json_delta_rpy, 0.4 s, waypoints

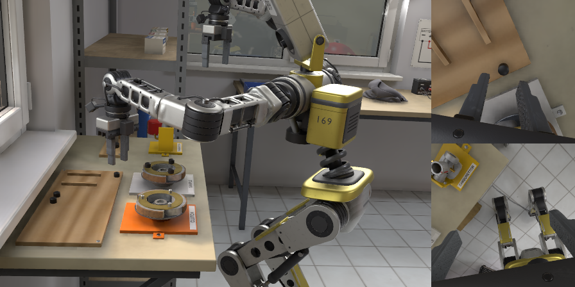R 336 60 284, 0 0 -100, 0 -100 0, 110. L 356 493 55, 0 -1 -100, -5 -100 1, 35. Base. Camera -496 1371 502, 50 -81 -31, -84 -54 7

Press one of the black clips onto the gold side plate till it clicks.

{"right": {"position": {"x": 0.0, "y": 0.1, "z": -0.1}}, "left": {"position": {"x": 4.1, "y": -0.5, "z": -40.3}, "rotation": {"roll": 0.0, "pitch": 0.0, "yaw": -0.1}, "grip": 0.26}, "base": {"forward": -0.1, "left": -0.1, "turn_left": 0.0}}
